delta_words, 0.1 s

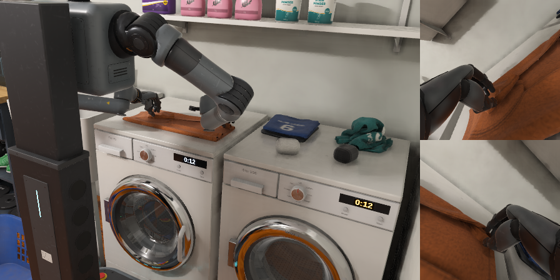R 82 513 1526, 21 88 41, 43 -47 77, 12, tips 17 32 124, 25 61 124, 6 61 125, -14 62 121. L -233 504 1618, 21 90 39, -44 44 -78, 13, tips 17 -32 124, 25 -61 124, 6 -61 125, -14 -61 121. Base. Camera 547, 1 36 93, 100 -3 0

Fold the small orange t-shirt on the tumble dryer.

R up 1 near 1 open 4t500497500i500503500m500504500r500503500 L left 1 up 1 near 1 open 3t500503499i501497501m500497499r500497500 B500500500
